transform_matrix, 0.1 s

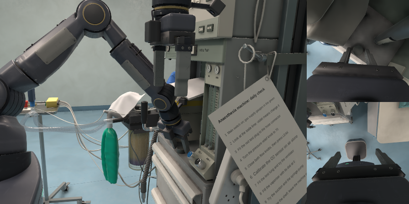R 439 -76 300, 0 0 -100, 0 -100 0, 110. L 615 241 22, 39 23 -89, 50 -86 0, 44. Camera 283 -490 360, 29 93 -21, 96 -29 2
right matrix: 1.000 0.000 -0.002 0.439 0.000 -1.000 0.000 -0.076 -0.002 0.000 -1.000 0.300; gripper: 0.110
left matrix: 0.771 0.504 0.390 0.615 0.450 -0.864 0.228 0.241 0.451 0.000 -0.892 0.022; gripper: 0.044

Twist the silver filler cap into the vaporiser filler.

right matrix: 1.000 0.000 -0.001 0.439 0.000 -1.000 0.000 -0.077 -0.001 0.000 -1.000 0.300
left matrix: 0.772 0.502 0.390 0.616 0.448 -0.865 0.227 0.241 0.452 0.000 -0.892 0.020; gripper: 0.004
